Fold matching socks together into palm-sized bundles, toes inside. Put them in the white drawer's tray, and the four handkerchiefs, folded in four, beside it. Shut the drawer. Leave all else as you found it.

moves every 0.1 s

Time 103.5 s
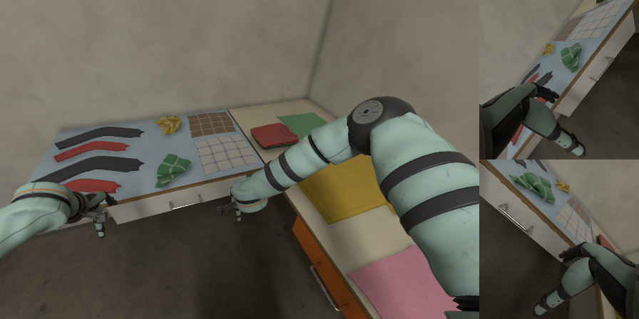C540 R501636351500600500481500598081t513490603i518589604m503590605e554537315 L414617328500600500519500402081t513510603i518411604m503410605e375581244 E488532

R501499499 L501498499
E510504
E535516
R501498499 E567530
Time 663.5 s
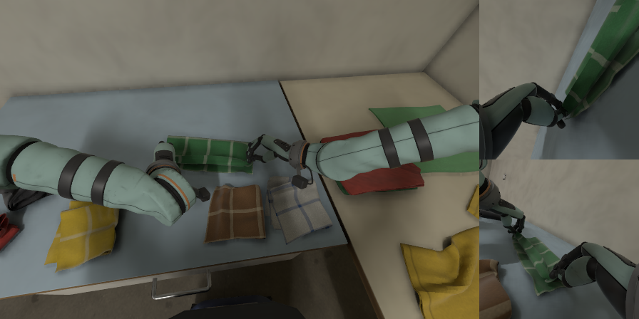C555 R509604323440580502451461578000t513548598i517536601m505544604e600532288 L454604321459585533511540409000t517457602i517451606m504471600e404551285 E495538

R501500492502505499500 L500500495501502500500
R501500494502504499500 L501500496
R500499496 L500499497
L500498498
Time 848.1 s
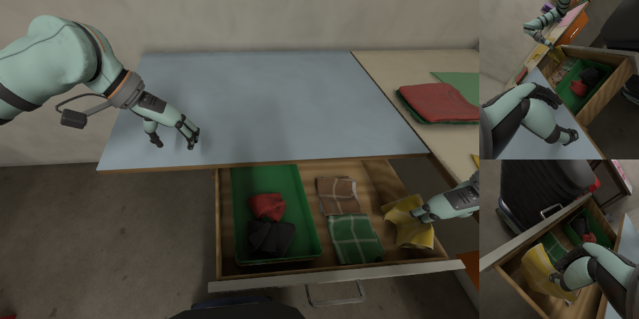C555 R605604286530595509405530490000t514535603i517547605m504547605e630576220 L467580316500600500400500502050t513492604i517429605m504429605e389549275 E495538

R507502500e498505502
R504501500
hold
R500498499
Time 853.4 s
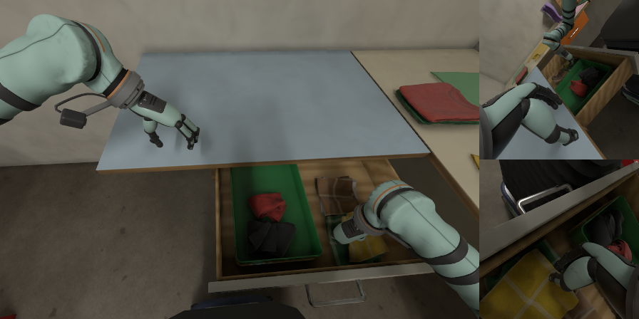C555 R572631282550585514416552485000t514535603i517547605m504547605e616598230 L467580316500600500400500502050t513492604i517429605m504429605e389549274 E495538

R497501499500500499500
hold
hold
R500499499500500502500i499481491
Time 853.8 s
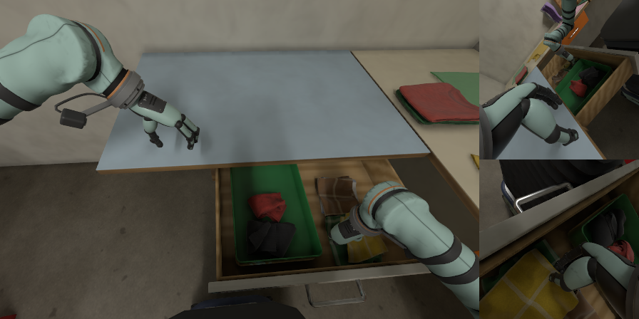C555 R572632282551585514417553485000t514535603i517547605m504547605e616599230 L467580316500600500400500502050t513492604i517429605m504429605e389549274 E495538

R500498499499500504500t502520490i499485493m500493496
R500498499499500505500t500506498i500495498m500498499
R499498500499500505500t499494501i501502500m499503500
R499498500499500505500t500491502i503505501m499506501
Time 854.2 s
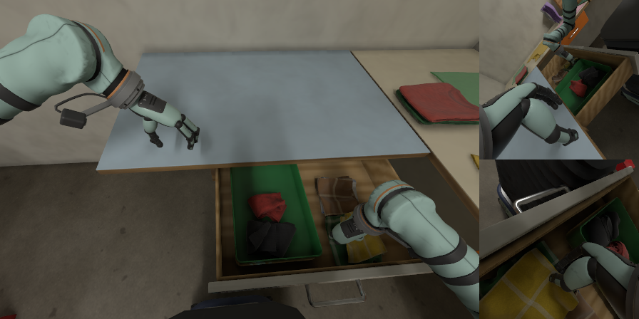C555 R571632282545588513413547484001t513535603i516548605m504548605e615599228 L467580316500600500400500502050t513492604i517429605m504429605e389549274 E495538

R499498499499500506500t500491502i502504501m499505501
R499498499499500507500t500491501i501506501m500505501
R498498499499500507500t500497500i500502500m500502500
R498498499499500507500t500496500i500504500m500504500e495506495
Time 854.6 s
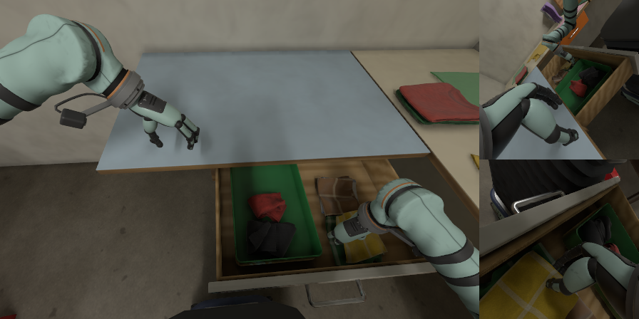C555 R570632282536593511409537484016t513525605i518553605m503553605e615600226 L467580316500600500400500502050t513492604i517429605m504429605e389549274 E495538

R498498499499500507500t500499500i500501500m500501500
R498497499499500507500t500495500i500505500m500505500
R498497499499500507500t500498500i500502500m500502500
R497497499499500508500t500496500i500504500m500504500
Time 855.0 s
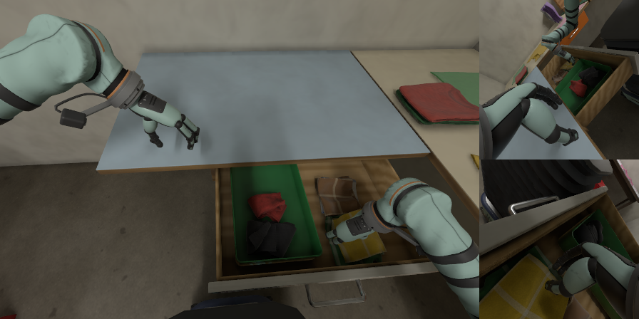C555 R569631282525596510405527483023t513522605i518557605m503557605e613602223 L467580316500600500400500502050t513492604i517429605m504429605e389549274 E495538

R496497499498500509500t500499500i500502500m500501500
R496496499498500509500t500498500i500502500m500502500
R496496499499500508500
R497494499499500508500i500501500
